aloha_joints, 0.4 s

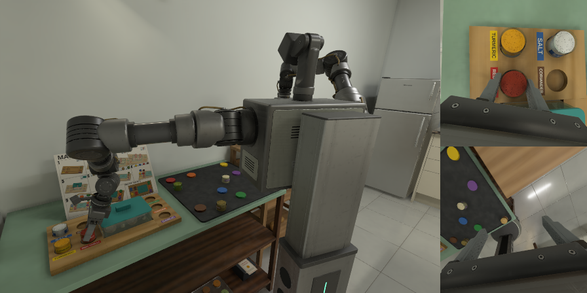R joints 133 25 -129 88 -74 39 145, 560 -279 1179, 0 0 -100, 0 -100 0, 110. L joints 69 93 -106 98 -59 -29 14, 244 731 832, -6 43 -90, 99 13 0, 49. Torso joints 766. Base. Camera -564 490 1402, 90 -31 -30, -31 -95 3
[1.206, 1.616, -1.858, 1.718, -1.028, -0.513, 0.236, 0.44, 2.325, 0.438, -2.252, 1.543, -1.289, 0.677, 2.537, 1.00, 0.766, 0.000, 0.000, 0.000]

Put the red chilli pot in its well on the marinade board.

[1.185, 1.600, -1.875, 1.703, -0.988, -0.512, 0.236, 0.33, 2.324, 0.438, -2.252, 1.543, -1.289, 0.677, 2.537, 1.00, 0.766, 0.000, 0.000, 0.000]
